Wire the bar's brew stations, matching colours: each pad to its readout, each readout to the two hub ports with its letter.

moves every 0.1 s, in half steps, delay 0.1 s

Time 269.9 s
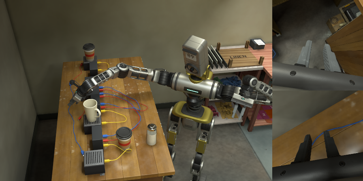C538 R391810611436576511517500599027e474778658 L637781546470582452415500553026e710778586

hold
R496512500
R487526501
R480542501
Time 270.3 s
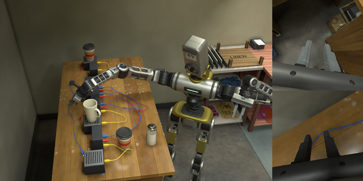C538 R390813611437577511517500599027e474779658 L637781546470582452415500553026e710778586

R476554501500502500500
R480556501
R487548501
R492532502
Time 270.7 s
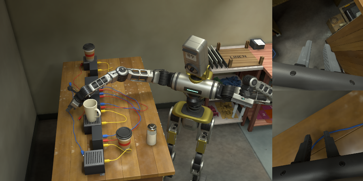C538 R386826611437577511518500598027e473783655 L637781546470582452415500553026e710778586

R497518501
hold
hold
hold
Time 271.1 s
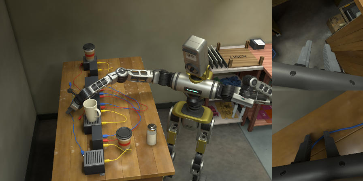C538 R386827611437576511518500598027e473784655 L637781546470582452415500553026e710778586

R500500500501500498479
hold
hold
hold
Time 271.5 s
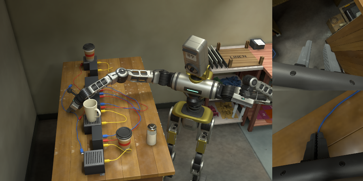C538 R386827611437577512518500598004e473784654 L637781546470582452415500553026e710778586

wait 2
R500494500
R500488500
R500472500497500501500
R500456500494500501500
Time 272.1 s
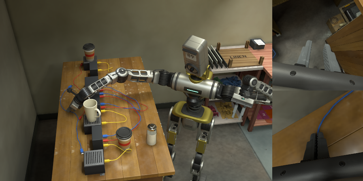C538 R386825611437577512518500598004e473783654 L637781546470582452415500553026e710778586

R502438501488500504500
R500420500480502506500
R500402500468504506500
R502390501460504507500
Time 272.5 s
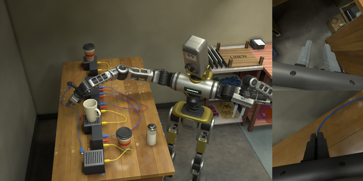C538 R386807611434576500519517597004e473778660 L637781546470582452415500553026e710778586

R502384501452506512500
R500382500446506513500
R500382500442506513500
R500382500444506514500
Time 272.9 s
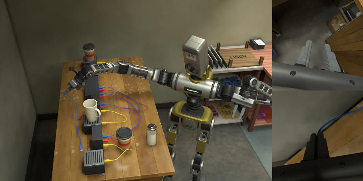C538 R386784611429566478520550585004e474776669 L637781546470582452415500553026e710778586

R500382500443506515500
R501382498443506515500
R501382498444508517500
R501382498443508518500e504488512
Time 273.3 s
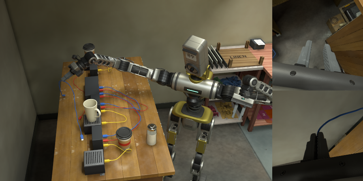C538 R386758611421543457516583554004e475775674 L637781546470582452415500553026e710778586

R503382499446506518500
R507382500449506517500
R513384501457506515500
R521386504465504513500
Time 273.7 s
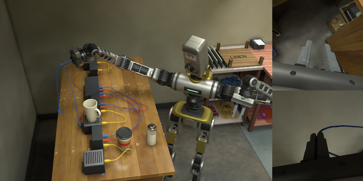C538 R387732611415513450506598516004e476771673 L637781546470582452415500553026e710778586

R534388505475502510500
R546396506487500506500
R559410500493498503500e524450489
R571426493497494501500
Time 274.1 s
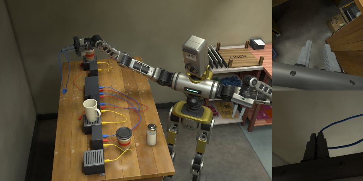C538 R398706612414500449500600500004e480761670 L637781546470582452415500553026e710778586

R582444486500488500500
R591462477502480501500
R596482469500470500500
R596494464500460500500
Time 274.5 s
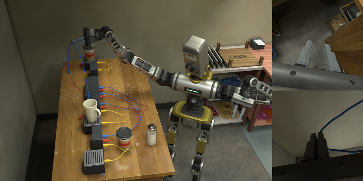C538 R418697607423500437500600500004e482759672 L637781546470582452415500553026e710778586

R595498463500450500500
R590500463500444500500
R582502465500440500500
R575504468502438501500
